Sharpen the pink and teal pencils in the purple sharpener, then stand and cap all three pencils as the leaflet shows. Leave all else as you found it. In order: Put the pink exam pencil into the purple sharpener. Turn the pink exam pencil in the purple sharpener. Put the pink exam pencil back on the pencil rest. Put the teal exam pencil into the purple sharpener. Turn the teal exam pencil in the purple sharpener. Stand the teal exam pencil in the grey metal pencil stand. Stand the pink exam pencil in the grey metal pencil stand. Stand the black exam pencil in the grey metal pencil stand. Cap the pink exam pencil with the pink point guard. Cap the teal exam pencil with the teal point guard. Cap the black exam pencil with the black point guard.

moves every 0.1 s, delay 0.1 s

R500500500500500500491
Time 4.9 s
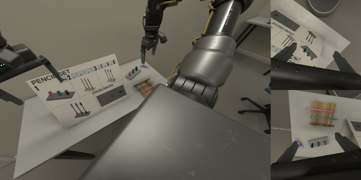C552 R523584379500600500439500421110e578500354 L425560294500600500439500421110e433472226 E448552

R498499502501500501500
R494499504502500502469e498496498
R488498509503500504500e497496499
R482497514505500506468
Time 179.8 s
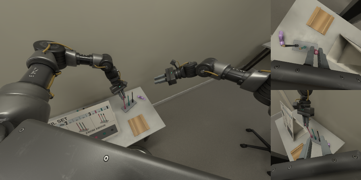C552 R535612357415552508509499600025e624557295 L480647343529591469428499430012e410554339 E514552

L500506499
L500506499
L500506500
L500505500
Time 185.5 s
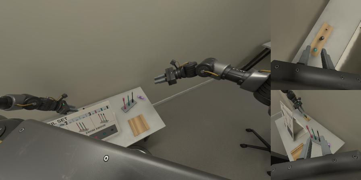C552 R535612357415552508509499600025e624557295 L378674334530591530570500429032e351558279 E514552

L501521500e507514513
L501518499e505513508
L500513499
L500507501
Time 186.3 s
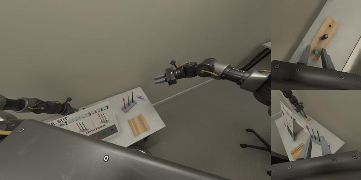C552 R535612357415552508509499600025e624557295 L378685334530591529570500429032e355565286 E514552

L500499500500500500468
hold
hold
L500500500
hold
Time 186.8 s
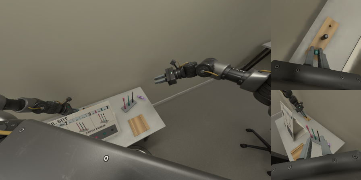C552 R535612357415552508509499600025e624557295 L378685334530591529570500429012e354565286 E514552

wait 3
L500496500
L500492500
L501484500
L504477500
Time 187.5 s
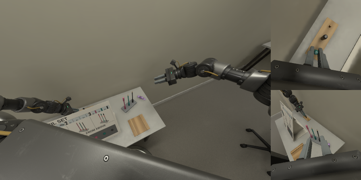C552 R535612357415552508509499600025e624557295 L378683334530591529570500429012e354564285 E514552

L511468502
L520463504
L532458506
L543456508
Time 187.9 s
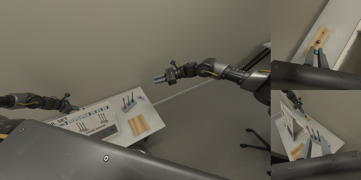C552 R535612357415552508509499600025e624558295 L384670335530591530570500429012e351558279 E514552

L552456510500502500500
L556459511499504501500
L559463512499509502500
L561466512499513503500
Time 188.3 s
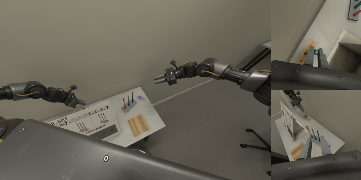C552 R535612357415552508509499600025e624558295 L404653339530591528568500427012e351555278 E514552

L562469511498518504500
L564471511498522505500e528501557
L565474511498526505500e535496562
L566476511498529504500e543491564
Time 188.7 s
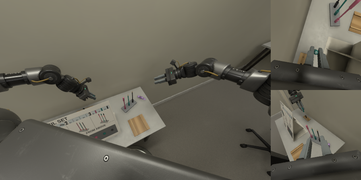C552 R535612357415552508509499600025e624558295 L429641343531593519546502411012e358557294 E514552

L567480510497533503500e551491564
L569482510497536502500e558493561
L568487509497538501500e562494554
L568491508497540499500e567494548
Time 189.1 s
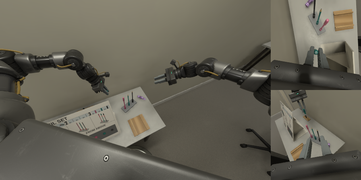C552 R535612357415552508509499600025e624558295 L455633348532595501502500400012e377554319 E514552

L563498508498540497500e565496541
L559502508498539494500
L549510506497535494500
L536514504498529494500
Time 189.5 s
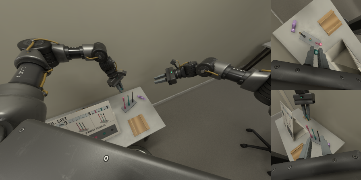C552 R535611357415552508509499600025e624557295 L482633351530593478445498417012e408551339 E514552

L522515502499521495500
L510512501500512497500
L503505500500505498500
hold
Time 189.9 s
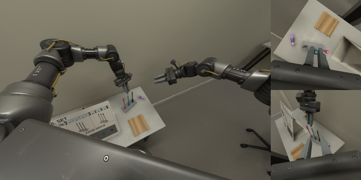C552 R535611357415552508509499600025e624557295 L488637352529591470429500430012e417553342 E514552

hold
L500500500
hold
L500502500
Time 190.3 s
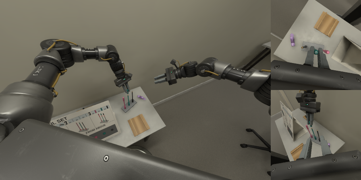C552 R535611357415552508509499600025e624557295 L488637352530591470429500430012e418554342 E514552

L500504499
L500505498
L500506498
L500506499
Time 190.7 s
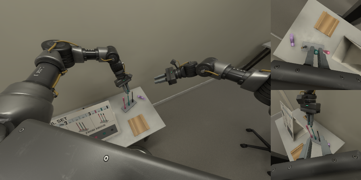C552 R535611357415552508509499600025e624557295 L488639352530591470429500430012e418554342 E514552

L500506500
L500506500
L500506500
L500506500
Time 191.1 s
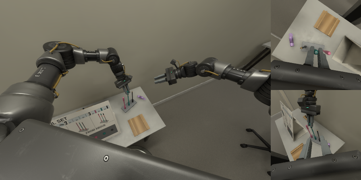C552 R535611357415552508509499600025e624557295 L488642352530591470429500430012e418556342 E514552

L500506500
L500506499
L501506499
L500506500
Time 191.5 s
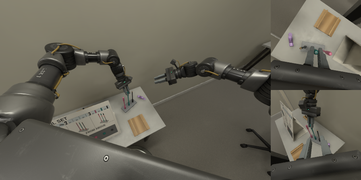C552 R535611357415552508509499600025e624557295 L488644352530591470429500430012e418557342 E514552

L500506500
L500506500
L500506500
L500506500
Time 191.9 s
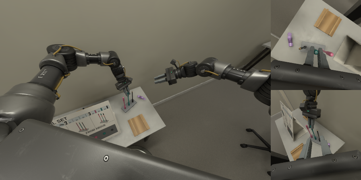C552 R535611357415552508509499600025e624557295 L488647352530591470429500430012e419559342 E514552

L500506500
L500506500
L500505500
L500505499
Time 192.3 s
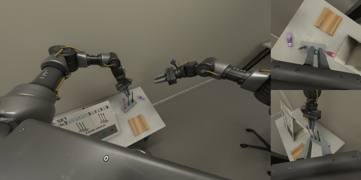C552 R535611357415552508509499600025e624557295 L488649352530591470429500430012e420560342 E514552

L500504500
L500503500
L500500500
hold
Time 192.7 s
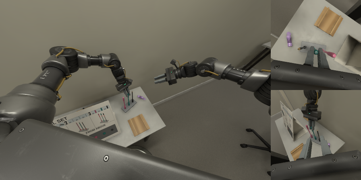C552 R535611357415552508509499600025e624557295 L488650352530591470429501430012e420561342 E514552

hold
hold
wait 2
L500500500500500500520
hold
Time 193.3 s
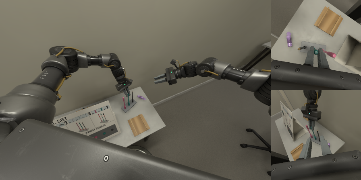C552 R535611357415552508509499600025e624557295 L488650352530591470429500430012e420561342 E514552

hold
hold
hold
hold
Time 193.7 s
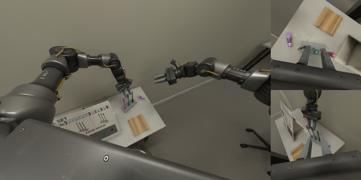C552 R535611357415552508509499600025e624557295 L488650352530591470429500430032e420561342 E514552

hold
hold
L499496500
L498490500
L496481501500497501500
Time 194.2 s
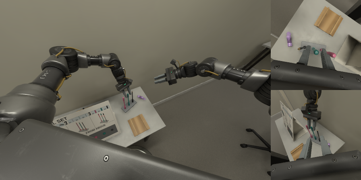C552 R535611357415552508509499600025e624557295 L488649352530591470429500430032e420561342 E514552

L492475501500492502500
L482473500501482504500
L471476499502473506500
L459483497503466506500
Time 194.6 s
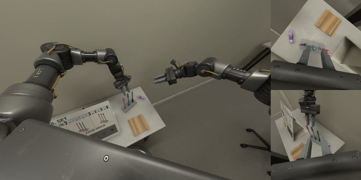C552 R535611357415552508509499600025e624557295 L485641352530592474437499422032e413556340 E514552

L450489495503462506500
L443496494502459504500
L440501494502458502500
L436506493502459500500
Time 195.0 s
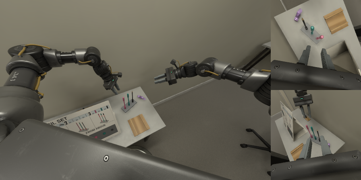C552 R535611357415552508509499600025e624557295 L466636350531595494483499401032e391555330 E514552

L435509492503462498500
L433513491503464496500
L433517490502467496500
L434521491502472495500
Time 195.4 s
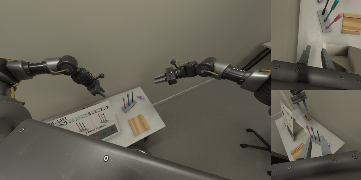C552 R535611357415552508509499600025e624557295 L441639347532594514537502407032e367557309 E514552

L436524491502476495500
L437528490501482496500
L439531490501488497500
L443534491501494499500
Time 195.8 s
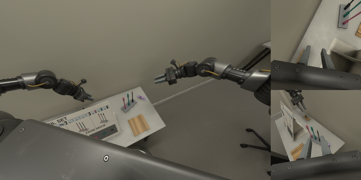C552 R535611357415552508509499600025e624557295 L415649343530592527566500425032e354557287 E514552

L448536491
L460534493
L470531495
L483522497
